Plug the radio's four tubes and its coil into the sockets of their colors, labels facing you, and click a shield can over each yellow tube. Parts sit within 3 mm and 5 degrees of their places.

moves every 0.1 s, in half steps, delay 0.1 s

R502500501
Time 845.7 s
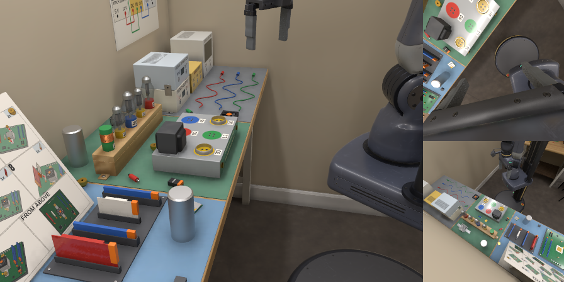C529 R530551465501600500571500570110e614484456

B502505500
B508516500
B516530500
B522540500
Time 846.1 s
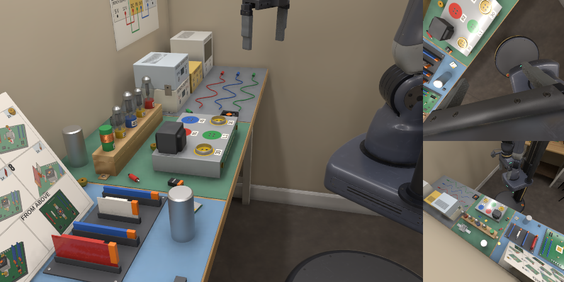C529 R526550463500600500571500570110e611484455

B524544500
B522541500
R502498501 B517532500
B510519500
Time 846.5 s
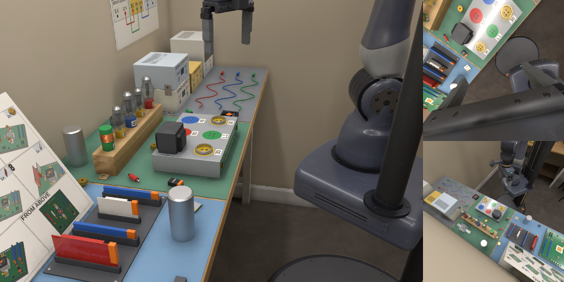C529 R505551457501600500571499570110e591484450

hold
B500501500
hold
B501502500
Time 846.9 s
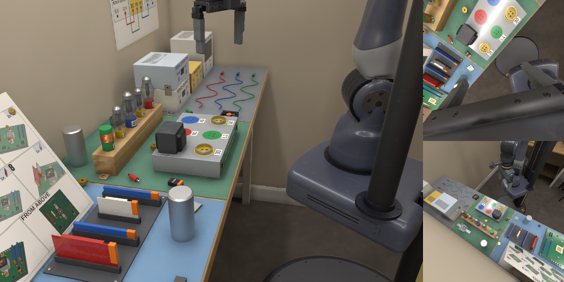C529 R502550457500600500571500570110e586484448

B502504500
B503505500
B503505500
B503505500
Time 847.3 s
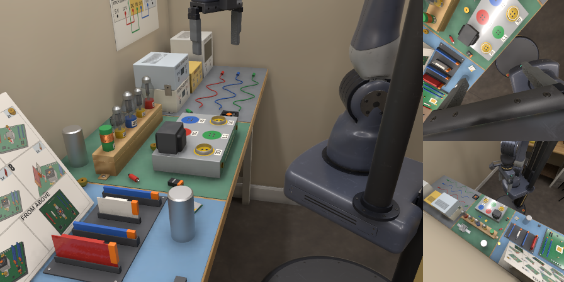C529 R500551456501600500571499570110e584484448

B503506500
B503506500
B504507500
B504508500
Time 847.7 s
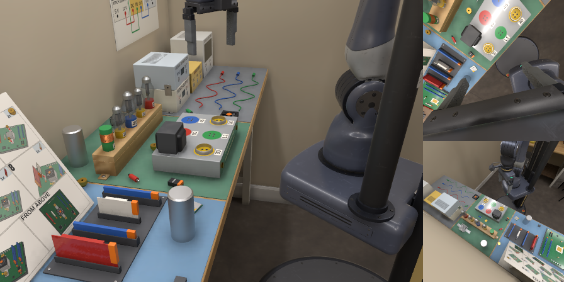C529 R497551455501600500571500570110e581484447

B504509500
B505509500
B505509500
B505509500
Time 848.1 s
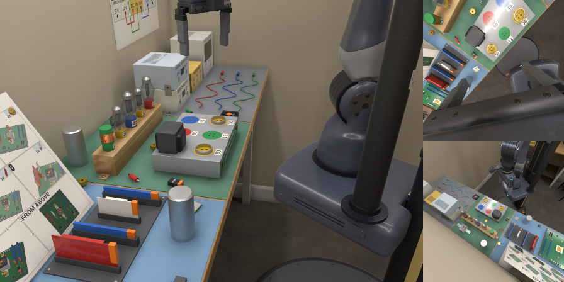C529 R493551454501600500571500570110e577484446

B505509500
B505509500
B505509500
B505509500
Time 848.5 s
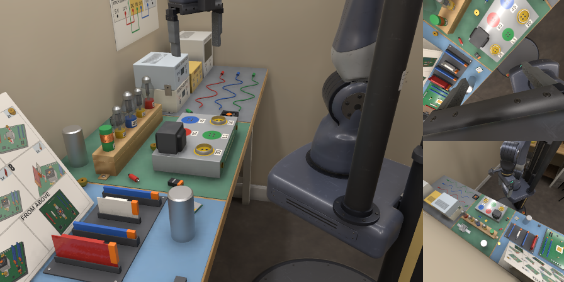C529 R489551453501600500571500570110e573484445

B505510500
B505510500
B505509500
B504508500
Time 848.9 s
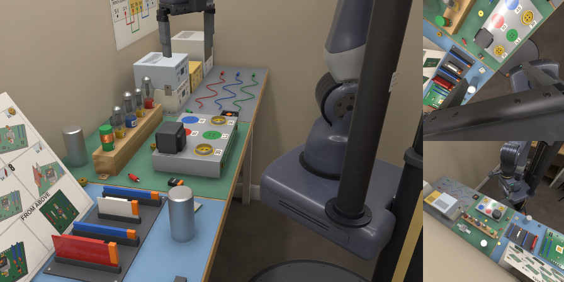C529 R484551451501600500571499570110e568484443

B504508500
B504508500
B504507500
B504506500
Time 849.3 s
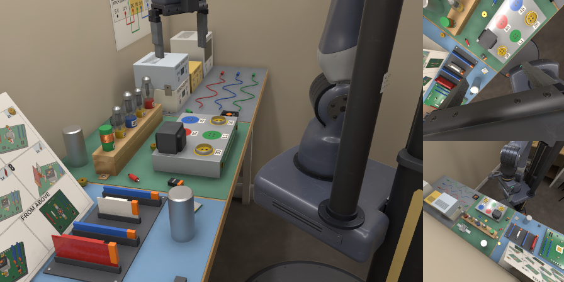C529 R481551450501600500571499570110e564484442

B503506500
B503506500
B502505500
B502504500
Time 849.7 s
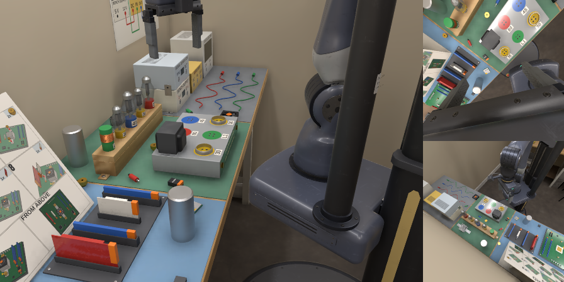C529 R478551449501600500571499570110e561484441

B502503500
hold
B501501500
hold
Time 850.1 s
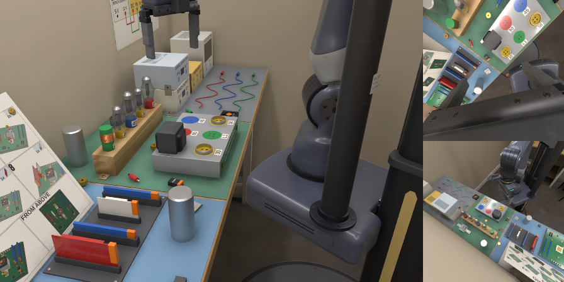C529 R476551449501600500571499570110e560484441

hold
hold
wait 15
R492508507500496500460
R477518513500490500460
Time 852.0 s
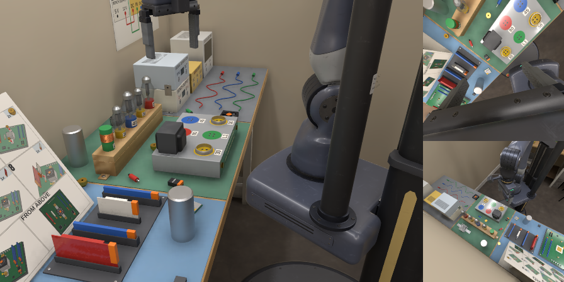C529 R476551449501600500571500570108e560484441

R458532523500484500460
R440542532500478500460
R430552538500472500464
R427554541499470502500
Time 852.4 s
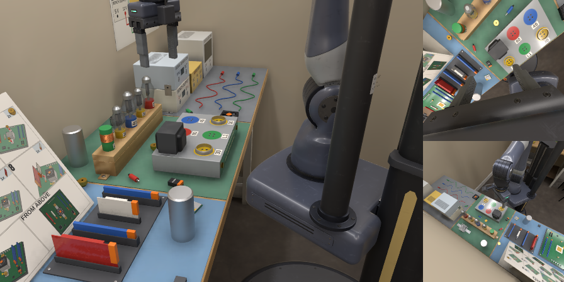C529 R466559455501600500561499580072e550485442

R427556541501470503500
R427556541501472503500
R430554540500472500500
R430554540500470500500
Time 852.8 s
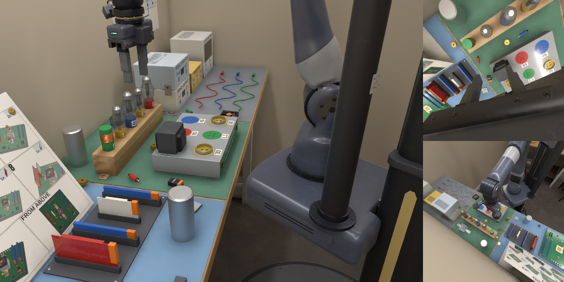C529 R449571463500600500542500591050e532490447

R431552536501472503500
R440548534501476503500
R461540523501484503500
R483532511
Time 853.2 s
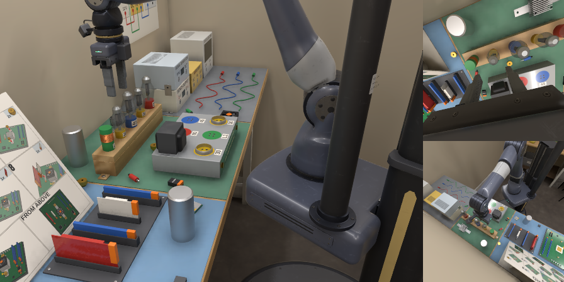C529 R435582471500600500523500597050e515498452

R498516504500498500500
R502502501
hold
hold
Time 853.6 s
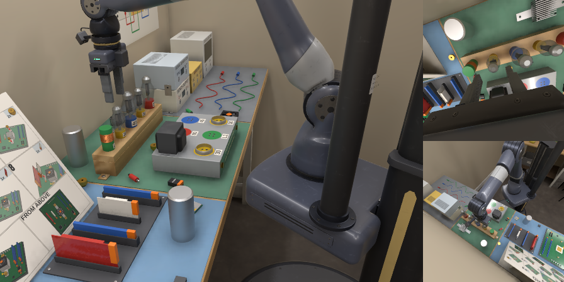C529 R434586472501600500521500598050e512501453

hold
hold
R504498500
R506496501
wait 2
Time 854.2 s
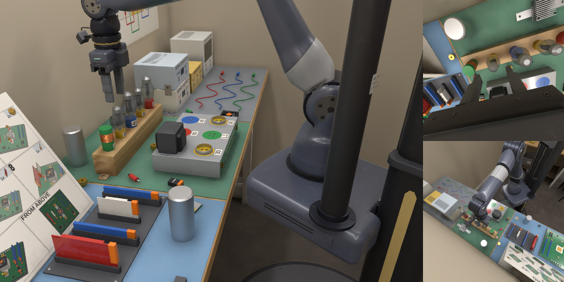C529 R434585472500600500521500598050e512501453

hold
R500510500
R500526500501500503500
R500548500
R500562500
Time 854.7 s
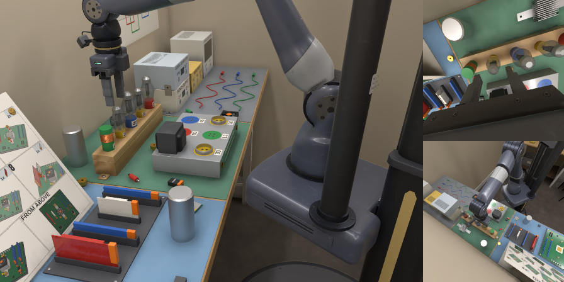C529 R434589472499600500521500598050e512501453

R500560500
R502546501
R504536500
R504526500
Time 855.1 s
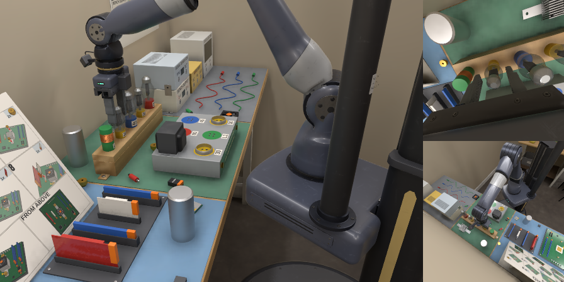C529 R433601472500600500521500598050e507504454

R502512501
R502502501
hold
R503498499500500500460
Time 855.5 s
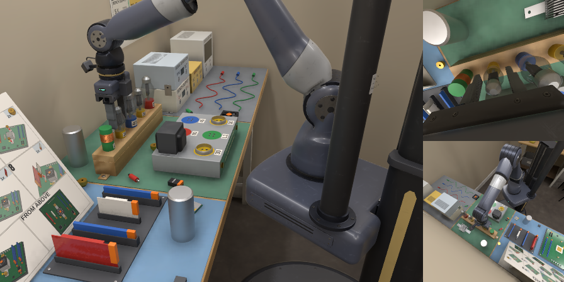C529 R433604472500600500521500598050e506505454

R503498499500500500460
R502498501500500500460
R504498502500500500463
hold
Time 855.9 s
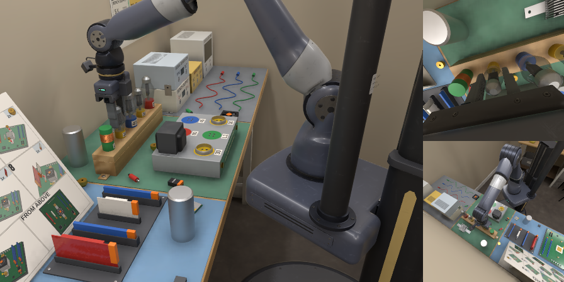C529 R433604472500600500521500598036e506505454

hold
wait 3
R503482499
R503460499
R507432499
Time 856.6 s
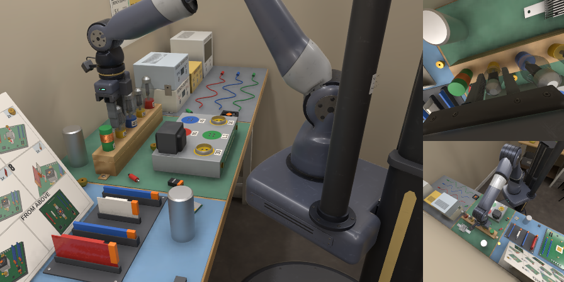C529 R434603472500600500521500598036e507505454

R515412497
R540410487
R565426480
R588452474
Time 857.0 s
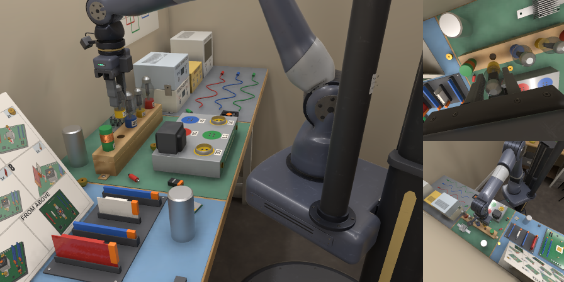C529 R437587470499600500521500598037e515499452

R601478471
R604494469
R604500469
R607502468
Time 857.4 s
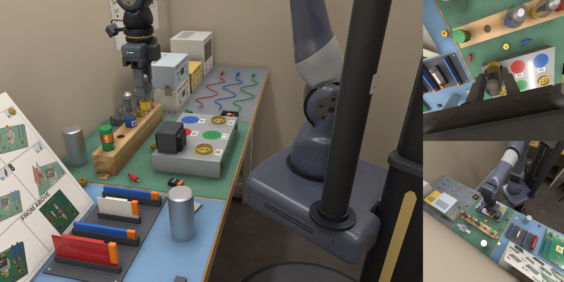C529 R458580464499600500521500598036e534489447

R604504469
R602512469
R596528471
R575554478
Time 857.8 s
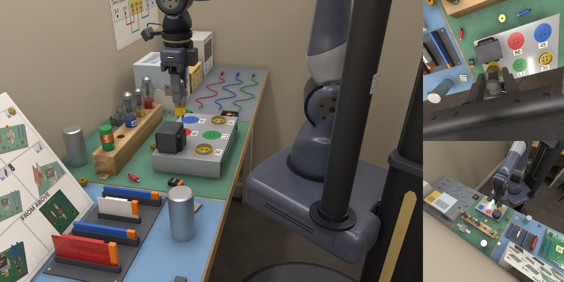C529 R480582457499600500521500598036e554484442

R548572486
R524566492
R510544498
R504522502
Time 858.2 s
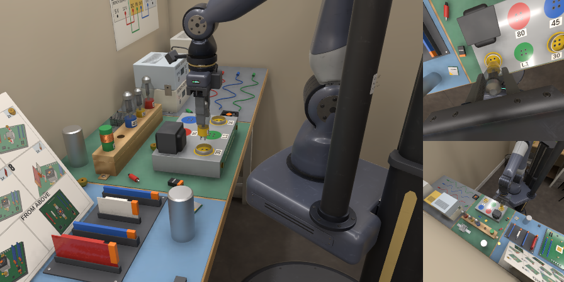C529 R492595454500600500521500598035e557484442

R502506501
hold
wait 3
R499500502
hold
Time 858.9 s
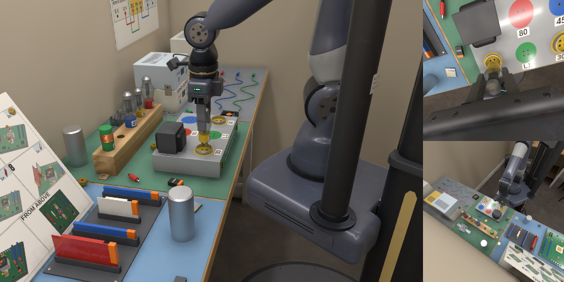C529 R492598454500600500521500598035e556484442

R499500502
hold
hold
hold
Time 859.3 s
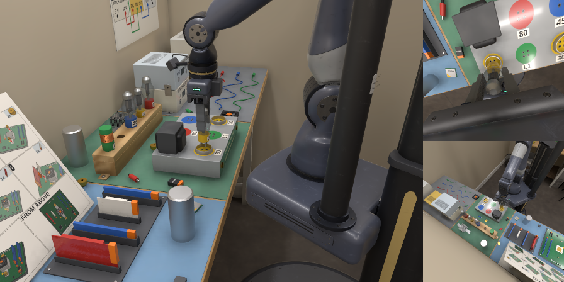C529 R492598454500600500521500598035e555484442

R500508500
R501516498498502499500
R501518498
R502518501
R502518501
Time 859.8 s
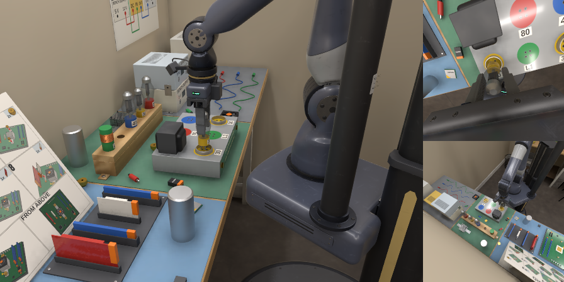C529 R492601453500600500522500598035e552485443

R501518503
R499518502
R500522500500500500500
R500522500
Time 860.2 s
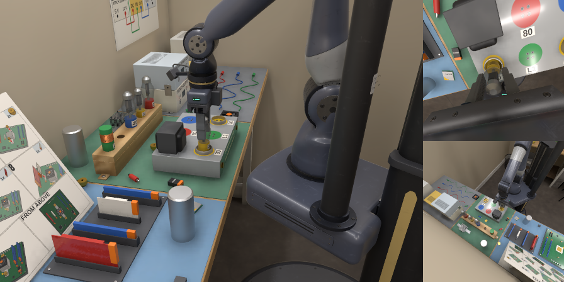C529 R492604453500600499522501598036e549485443

R502526501
hold
hold
R502514501
R502508501
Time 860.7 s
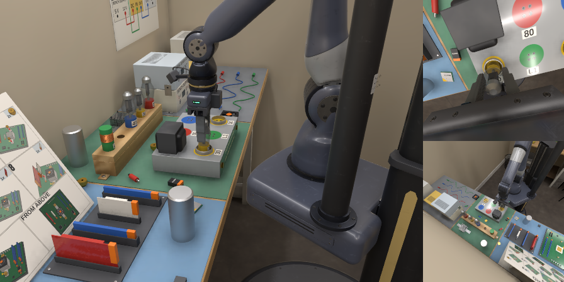C529 R492606453500600500521500598036e548485443

R502502501
R502498501
R502496501
hold
hold
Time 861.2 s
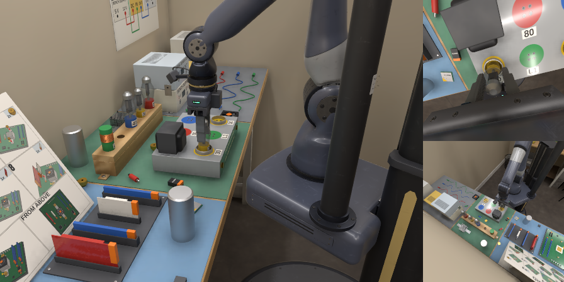C529 R492606453500600500521500598035e548485443

R502496501500500500515
hold
hold
hold
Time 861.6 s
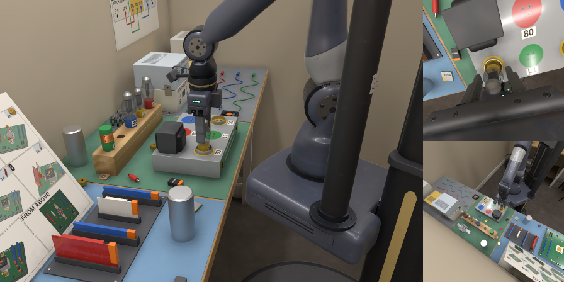C529 R492605454500600500521500598051e549485443

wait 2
R502484501
R502464501
R502436501
R499416502
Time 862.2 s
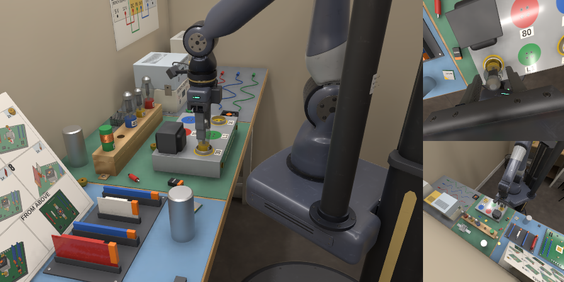C529 R492602454500600500521500598050e552485443

R489420512500502500500
R476440528
R454468548500504500500
R436488566500506500500
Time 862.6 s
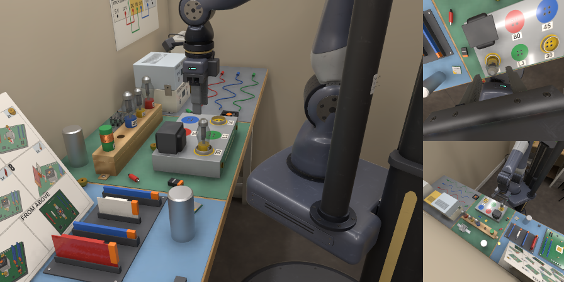C529 R489586456500600500522500598050e560484441

R429500576500508500500
R428502578500508500500
R428500578502506501500
R427500579502506501500
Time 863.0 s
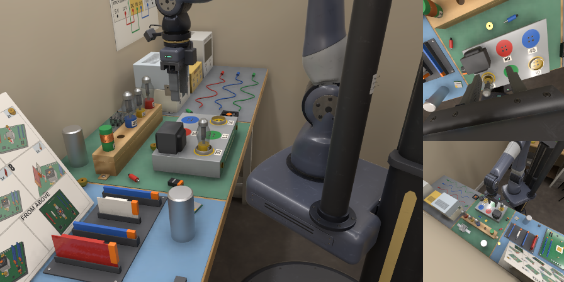C529 R474584471500600499527501596050e545486447

R428500578502508501500
R429500576502508501500
R429500576502506501500
R429500576501506503500
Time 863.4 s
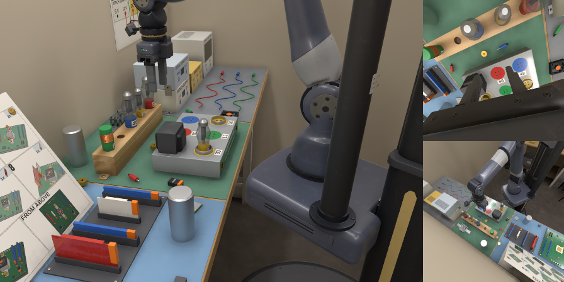C529 R458584488500600500533500595050e529492456

R434502570501506503500
R444504559500506500500
R464510540
R484518519
